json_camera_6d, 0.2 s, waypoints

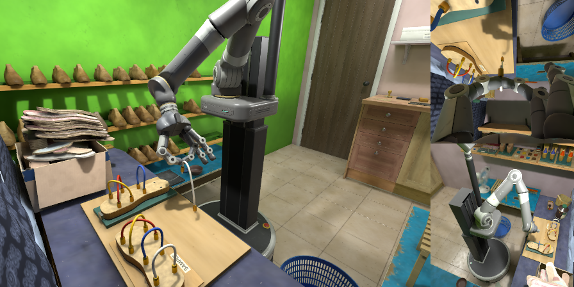R -107 64 736, 28 94 -18, 85 -16 49, 0, tips 0 -13 160, 30 94 177, 0 6 162, -30 95 176. Base. Camera 498, 3 -93 -36
{"arm": {"position": [-0.107, 0.064, 0.736], "rotation": [-0.439, 0.290, 0.851, 0.855, -0.159, 0.495], "gripper": 0.000, "thumb": [0.000, -0.013, 0.160], "index": [0.030, 0.094, 0.177], "middle": [0.000, 0.006, 0.162], "ring": [-0.030, 0.095, 0.176]}, "base": [0.000, 0.000, 0.000]}

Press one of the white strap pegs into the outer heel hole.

{"arm": {"position": [-0.123, 0.076, 0.751], "rotation": [-0.428, 0.296, 0.854, 0.858, -0.166, 0.487], "gripper": 0.000, "thumb": [0.000, 0.003, 0.148], "index": [0.030, 0.094, 0.177], "middle": [0.000, -0.018, 0.145], "ring": [-0.030, 0.095, 0.177]}, "base": [0.000, 0.000, 0.000]}
